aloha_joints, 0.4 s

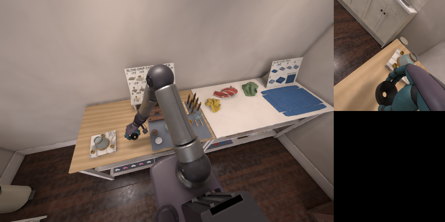R joints -9 53 13 106 -117 -28 42, 422 249 138, 1 -1 -100, -10 99 -1, 50, tips 15 14 125, 24 79 126, 6 80 125, -10 42 56, -22 42 51. Torso joints 822. Base. Camera 13 131 919, 57 -19 -80, -32 -95 0
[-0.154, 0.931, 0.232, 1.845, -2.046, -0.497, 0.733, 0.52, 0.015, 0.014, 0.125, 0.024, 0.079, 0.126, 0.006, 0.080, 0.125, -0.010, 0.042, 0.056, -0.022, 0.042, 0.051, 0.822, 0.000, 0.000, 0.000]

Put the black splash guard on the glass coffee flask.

[-0.431, 0.983, 0.158, 1.575, -2.153, -0.548, 1.080, 0.37, 0.015, 0.029, 0.123, 0.023, 0.072, 0.125, 0.006, 0.072, 0.123, -0.011, 0.042, 0.056, -0.022, 0.042, 0.051, 0.823, 0.000, 0.000, 0.000]
